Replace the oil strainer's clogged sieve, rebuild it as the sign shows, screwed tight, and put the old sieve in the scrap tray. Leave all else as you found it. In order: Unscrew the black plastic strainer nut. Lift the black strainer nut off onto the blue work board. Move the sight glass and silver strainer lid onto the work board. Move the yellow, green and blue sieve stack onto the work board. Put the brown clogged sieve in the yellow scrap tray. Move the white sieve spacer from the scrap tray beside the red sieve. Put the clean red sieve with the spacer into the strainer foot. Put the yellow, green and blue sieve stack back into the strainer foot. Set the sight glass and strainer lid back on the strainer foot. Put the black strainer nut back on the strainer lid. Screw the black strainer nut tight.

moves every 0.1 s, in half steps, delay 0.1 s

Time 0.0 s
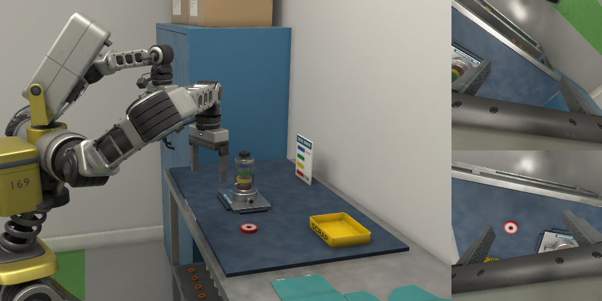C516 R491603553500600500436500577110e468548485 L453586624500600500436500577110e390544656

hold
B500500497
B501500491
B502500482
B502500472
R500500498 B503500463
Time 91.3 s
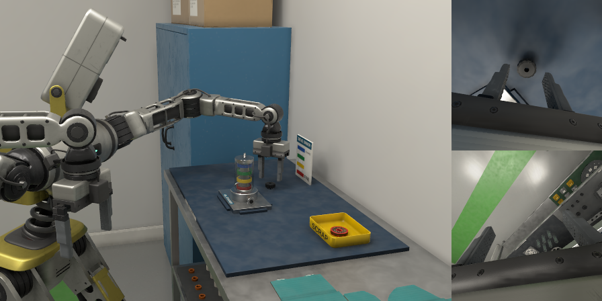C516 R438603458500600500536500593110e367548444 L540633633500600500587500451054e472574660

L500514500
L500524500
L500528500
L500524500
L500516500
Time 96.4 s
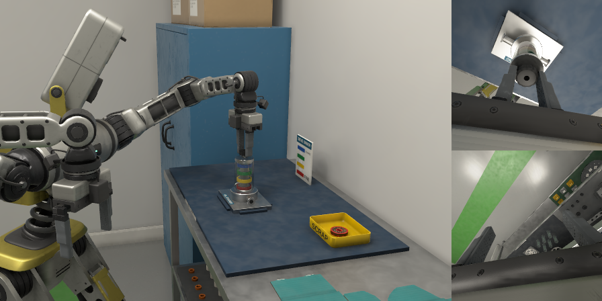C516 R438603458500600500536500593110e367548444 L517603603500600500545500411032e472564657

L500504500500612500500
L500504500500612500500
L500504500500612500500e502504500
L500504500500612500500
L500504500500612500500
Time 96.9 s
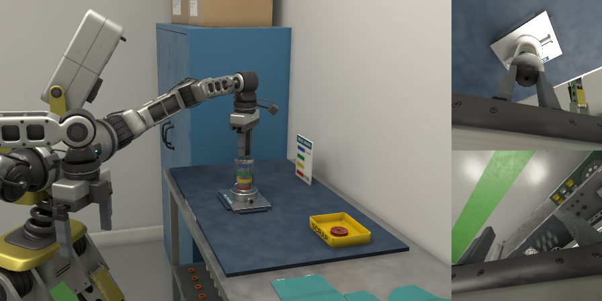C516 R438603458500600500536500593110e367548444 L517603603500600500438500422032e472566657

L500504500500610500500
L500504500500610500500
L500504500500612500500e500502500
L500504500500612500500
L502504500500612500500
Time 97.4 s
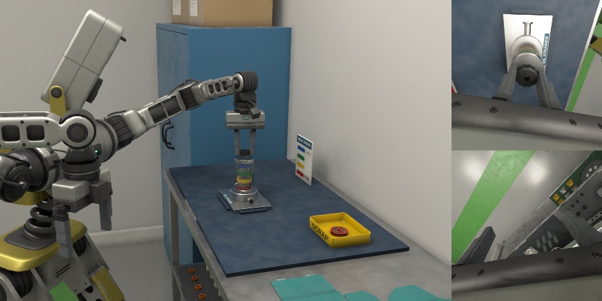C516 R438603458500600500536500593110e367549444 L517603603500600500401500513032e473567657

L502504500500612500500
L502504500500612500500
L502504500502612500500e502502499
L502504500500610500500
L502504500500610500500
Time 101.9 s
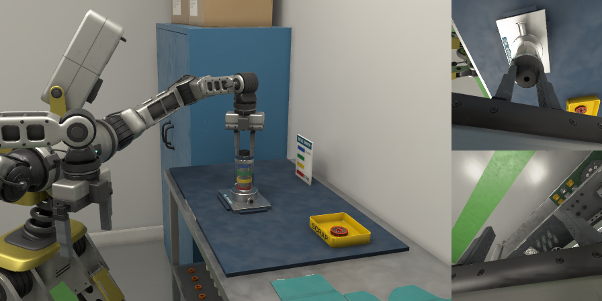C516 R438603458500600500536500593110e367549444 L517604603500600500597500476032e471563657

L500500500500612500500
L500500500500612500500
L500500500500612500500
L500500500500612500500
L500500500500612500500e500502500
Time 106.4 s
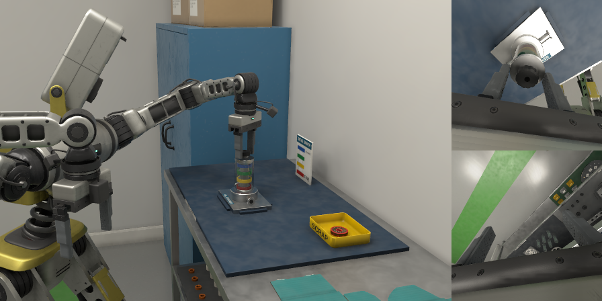C516 R438603458500600500536500593110e367548444 L517604603500600500460500408054e472566657

L500498500500390500500
L500500500500388500500e496490499
L500500500500388500500
L500500500500390500500
L500500500500390502500
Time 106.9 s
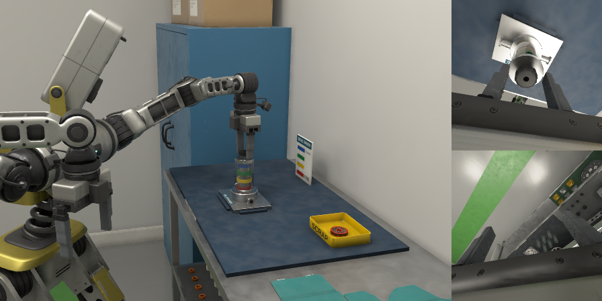C516 R438603458500600500536500593110e367549444 L517604603500600500559499419054e471564657

L500500500500390502500e496490499
L500500502500388500500
L500498500500396500460
L500500500500432500460
L500500500500480500460
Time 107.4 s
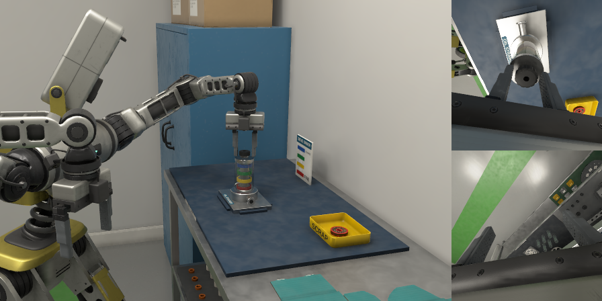C516 R438603458500600500536500593110e367549444 L517604603500600500600500493033e471563657

L500500500500540500490
L500500500500586500490
L500500500500608500490e502504500
L500500500500612500500
L500500500500612500500
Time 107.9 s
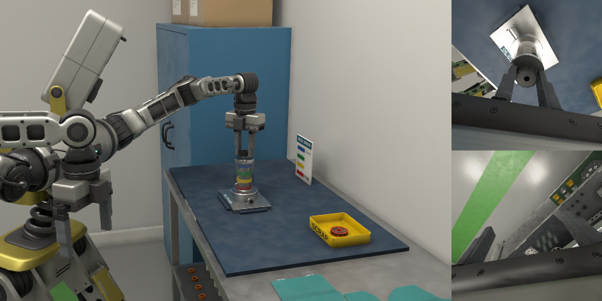C516 R438603458500600500536500593110e367548444 L517604603500600500580500439032e471564657

L500500500500610500500e502504500
L500500500500610498500
L502500500500612498500
L500500500500612500500
L500500500500612500500e500502500
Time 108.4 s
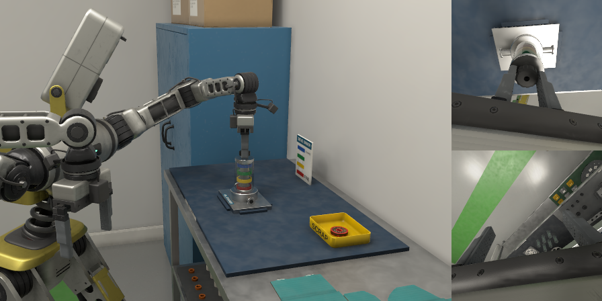C516 R438603458500600500536500593110e367548444 L517604603500600500478500403032e472566657

L500500500500612500500
L500500500500612500500
L500500500500612500500
L500500500500610500500
L500500500500610500500e500500500
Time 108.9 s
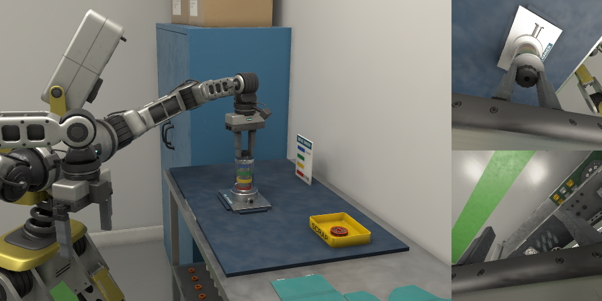C516 R438603458500600500536500593110e367549444 L517604603500600500404500470032e473568657

L500500500500612500500
L500500500500612500500
L500500500500612500500
L500500500500612500500
L500500500500612500500e500502500
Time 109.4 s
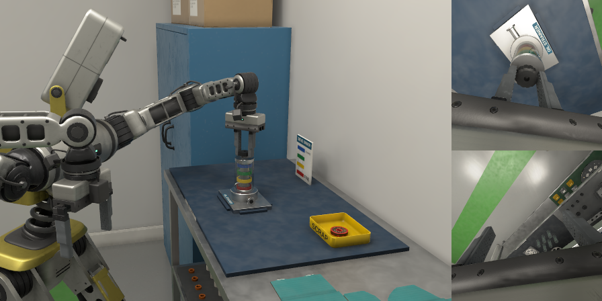C516 R438603458500600500536500593110e367548444 L517604603500600500420500560032e473569657

L500500500500610500500
L502500500500610500500
L502500500500612500500
L500500500500612500500e500502502
L500500500500612500500
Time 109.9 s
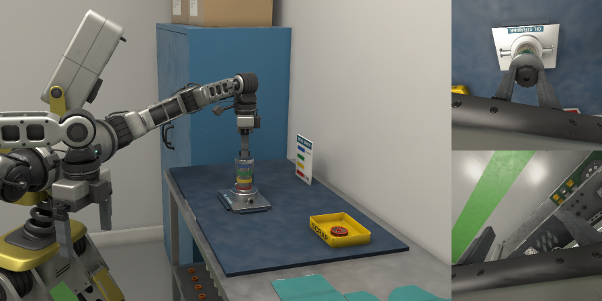C516 R438603458500600500536500593110e367548444 L517604603500600500522500598032e474570657

L500500500500604500500
L500500500500564500500
L502500500500524500500
hold
hold
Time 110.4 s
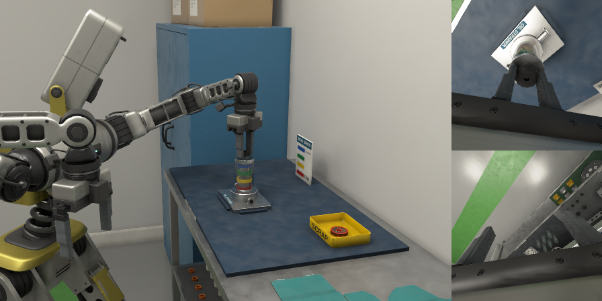C516 R438603458500600500536500593110e367548444 L517604603500600500566500575032e474571657

L500500500500452500521
L500500500500406500500e498492500
L500500500500390500500
L500500500500390500500
L500502500500390500500e496490501
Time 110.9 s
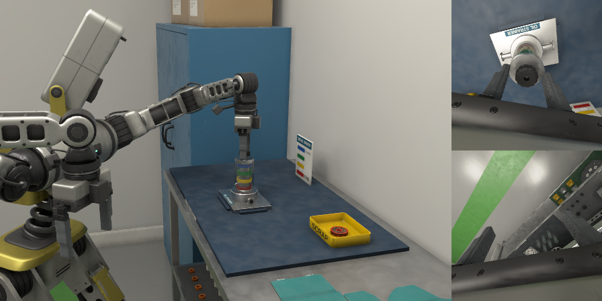C516 R438603458500600500536500593110e367548444 L517604603500600500507500600053e474570657

L500502500500390500500
L500498500498390500500
L500500500498388500500
L500500500500388500500
L500500500500390500500e498492500
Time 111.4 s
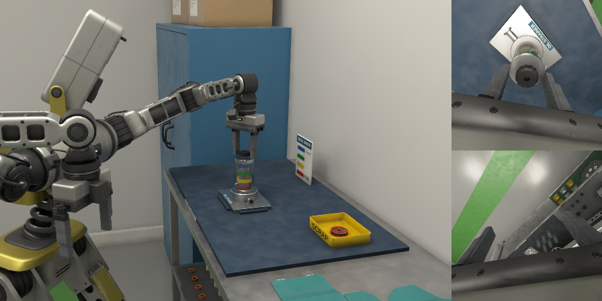C516 R438603458500600500536500593110e367548444 L517604603500600500412500548053e473569657

L500500500500390500500
L500500500500390500500
L500500500500390500500
L500500500500388500500e496492501
L500500500500388500500
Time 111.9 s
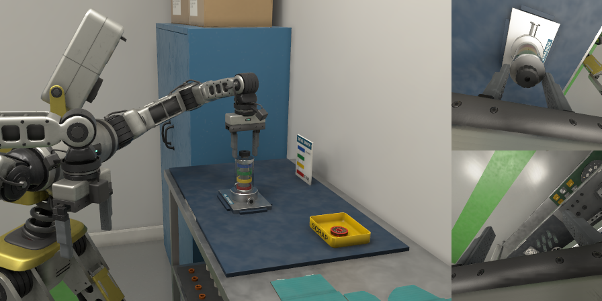C516 R438603458500600500536500593110e367548444 L517604603500600500409500458053e473568657

L500498498500390500500
L500500500500390500500
L500500500500390500500e496490501
L500500500500390500500
L500500500500388500500
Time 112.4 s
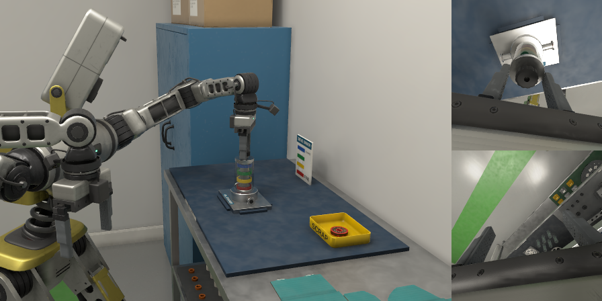C516 R438603458500600500536500593110e367548444 L517604603500600500490500400053e472566657

L500500500500388500500
L500500500500390500500e494490501
L500500500500390500500
L500500500500390500500
L500500500500390500500
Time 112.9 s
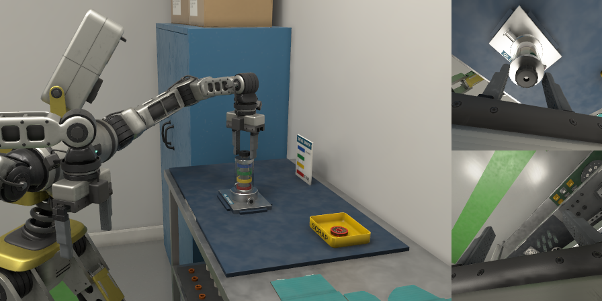C516 R438603458500600500536500593110e367549444 L517604603500600500587500450053e471564657

L500500500500396500460
L500500500500432500460e496490499
L500500500500480500464
L500500500500538500500
L500500500500586500500
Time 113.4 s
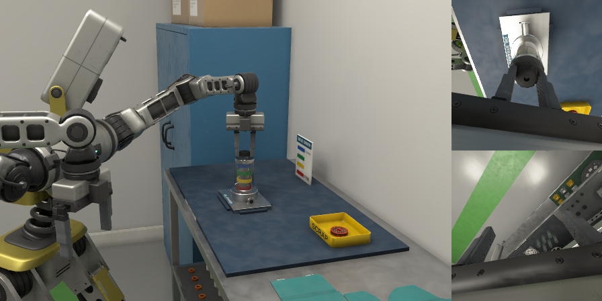C516 R438603458500600500536500593110e367549444 L517604603500600500600500493033e470562657

L500500500500608500500
L500500500500612500500
L500500500500612500500e502504500
L500500500500612500500
L500500500500610500500
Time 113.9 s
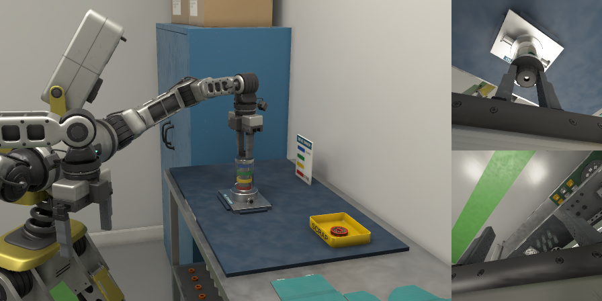C516 R438603458500600500536500593110e367548444 L517604603500600500539500408033e472565657

L500500500500610500500
L500500500500612500500e500502500
L500500500500612500500
L500500500500612500500
L500500500500612500500
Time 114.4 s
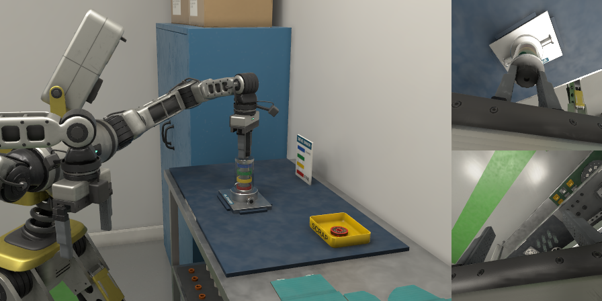C516 R438603458500600500536500593110e367549444 L517604603500600500440500420033e472567657

L500500500500612500500e502504500
L500500500500612500500
L500500500500610500500
L500500500500610500500
L500500500500612500500e500502500
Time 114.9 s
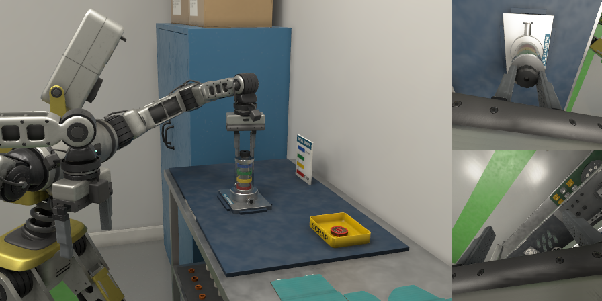C516 R438603458500600500536500593110e367548444 L517604603500600500400500501033e473568657

L500500500500612500500
L502500500500612500500
L502500500500612500500
L502500500500610500500e500500500
L502500500500610500500
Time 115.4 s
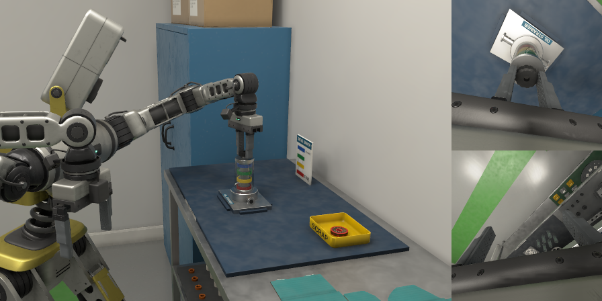C516 R438603458500600500536500593110e367549444 L517604603500600500460500592033e473570657

L502500500500612500500
L502500500500612500500
L502500500500612500500e502502499
L502500500500604500500
L502500500500564500500
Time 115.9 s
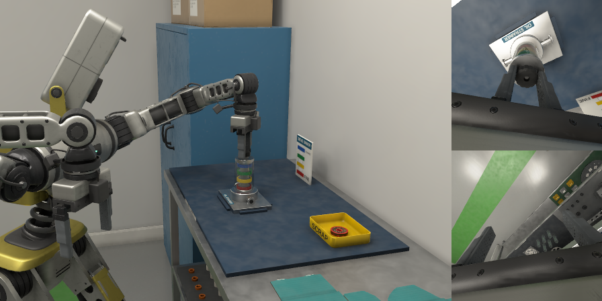C516 R438603458500600500536500593110e367548444 L517605603500600500558500582033e474571657

L502500500500522500500
L502500500500504500500
hold
hold
L502500500500454500521
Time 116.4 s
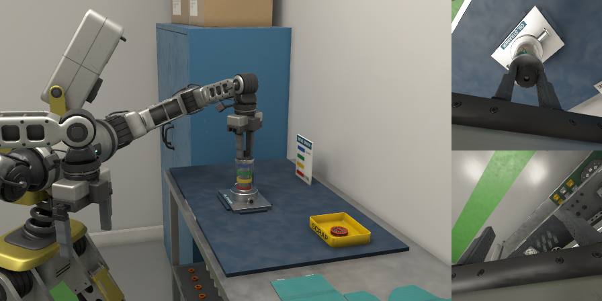C516 R438603458500600500536500593110e367548444 L517605603500600500566500575033e474571657

L502500500500412500500
L500500500500396500500e498492500
L500500500500394500500
L500500500500394500500
L500502500500396500500
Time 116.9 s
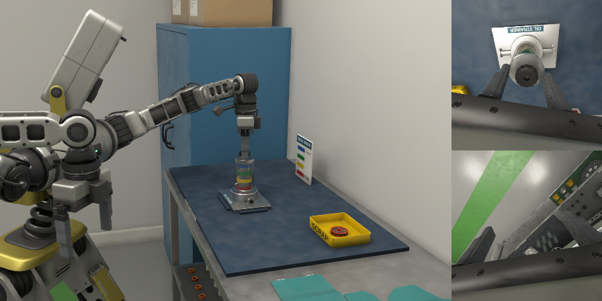C516 R438603458500600500536500593110e367548444 L517604603500600500481500598054e474570657

L500500500500396500500e496490501
L500500500500396500500
L500498500500394500500
L500500500500394500500
L500500500500396500500
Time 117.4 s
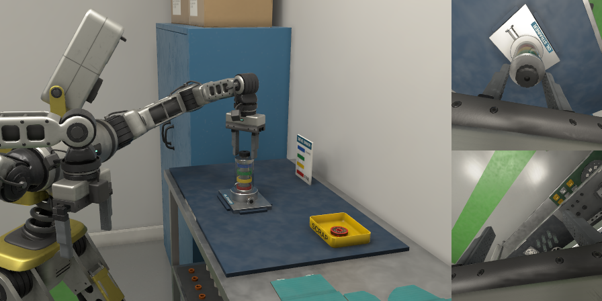C516 R438603458500600500536500593110e367549444 L517605603500600500412499547054e473569657

L500500500500396500500e496492501
L500500500500396500500
L498500500500396500500
L500500498500396500500
L500500500500396500500e496490501
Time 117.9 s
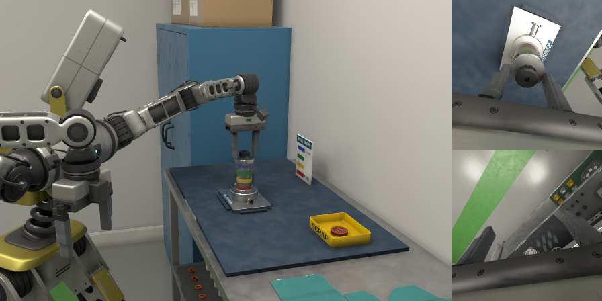C516 R438603458500600500536500593110e367549444 L517605603499600500411500454054e473568657

L500500500500396500500
L500500500500396498500
L500500500500394500500
L500500500500394500500
L500500500500396500500e496490501
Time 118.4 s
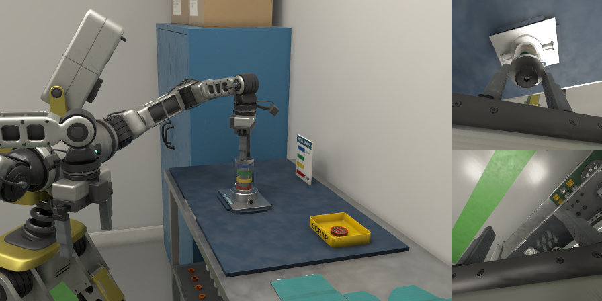C516 R438603458500600500536500593110e367549444 L517605603500600500490500401054e472566657

L500500500500396500500
L500500500500396500500
L500500500500396500500
L500500500500396500500e496490499
L500500500500402500460
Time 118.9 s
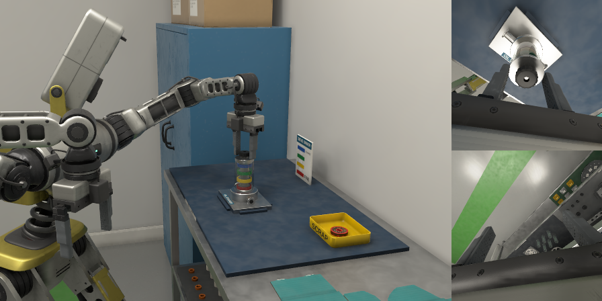C516 R438603458500600500536500593110e367548444 L517605603500600500577500436054e471565657

L500500500500436500460
L500500500500480500467
L500500498500538500500
L500500498500584500500
L500500500500606500500
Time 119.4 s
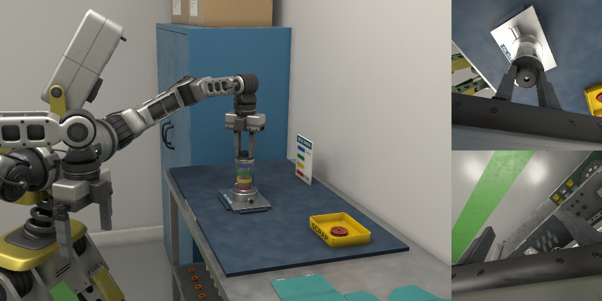C516 R438603458500600500536500593110e367548444 L517605603500600500582500442032e471564657

L500500500500610500500e500504502
L500500500500610500500
L500500500500608500500
L500500500500608500500
L500500500500608500500e502502499
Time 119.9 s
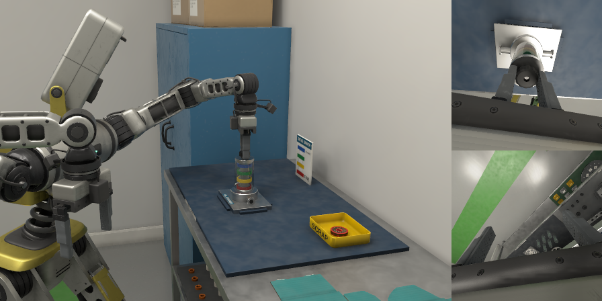C516 R438603458500600500536500593110e367549444 L517605603500600500503500400032e472566657

L500500500500608500500
L500500500500610500500
L500500500500610500500
L500500500500608500500e500502500
L500500500500608500500
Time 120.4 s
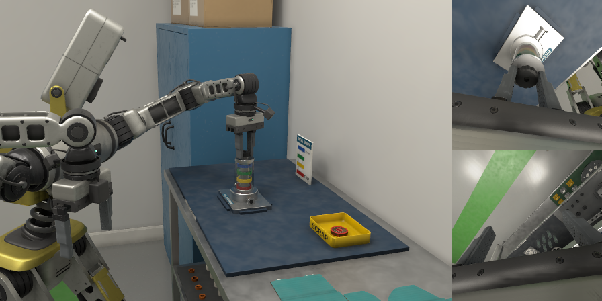C516 R438603458500600500536500593110e367549444 L517605603500600500411500454032e472567657

L500500500500608500500
L500500500500608500500
L502500500500608500500
L502500500500610500500e500500502
L502500500500608500500
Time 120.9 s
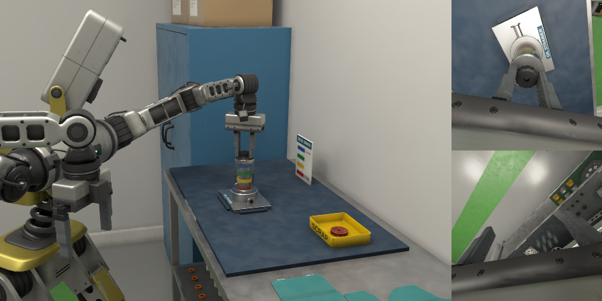C516 R438603458500600500536500593110e367549444 L517605603500600500409499542032e473569657

L502500500500604500500
L502500500500600500500
L502500500500588500500
L502500500500570500500
L502500500500540500500
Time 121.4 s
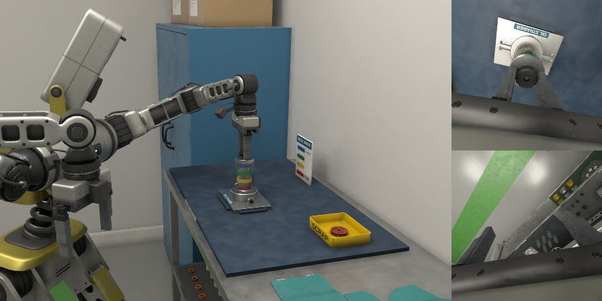C516 R438603458500600500536500593110e367548444 L517605603500600500481500598032e474571657

L502500500500516500500
hold
hold
L502500500500538500500e498494500
L502500500500576500500
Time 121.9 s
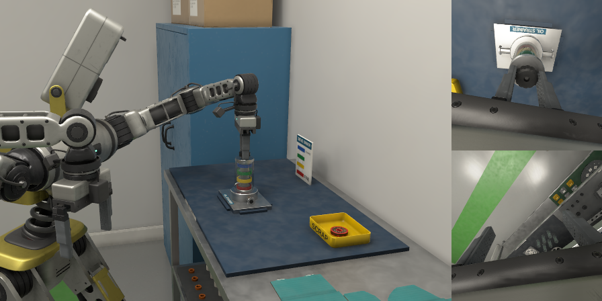C516 R438603458500600500536500593110e367548444 L517605603500600500498500600032e474570657

L502500500500586500500
L502500500500582500500
L502500500500574500500
L500500500500560500500
L500500500500536500500
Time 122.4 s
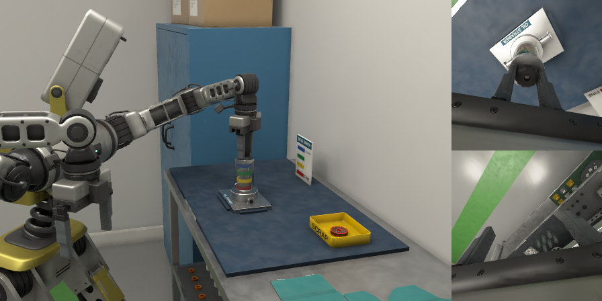C516 R438603458500600500536500593110e367548444 L517605603500600500561500579032e474571657

hold
hold
L500500502500504500532
hold
hold
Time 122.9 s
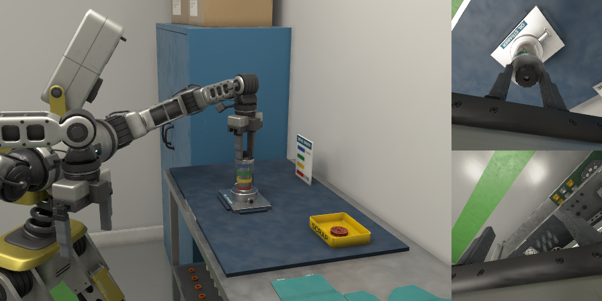C516 R438603458500600500536500593110e367548444 L517605603500600500565500576064e474572657

hold
L500498500
L500488500
L499472498e499482494
L496450493500496500500
